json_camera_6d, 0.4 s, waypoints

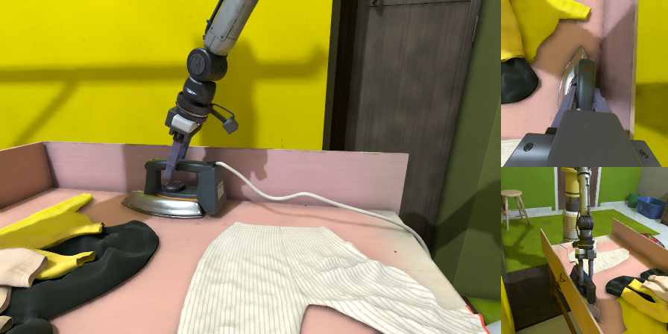R -172 5 600, -40 79 47, 18 -44 88, 31. Camera 690, -1 -96 -29
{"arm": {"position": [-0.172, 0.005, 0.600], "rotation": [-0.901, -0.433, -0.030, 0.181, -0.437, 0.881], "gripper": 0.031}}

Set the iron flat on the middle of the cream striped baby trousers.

{"arm": {"position": [-0.167, -0.032, 0.584], "rotation": [-0.900, -0.434, -0.031, 0.181, -0.437, 0.881], "gripper": 0.000}}
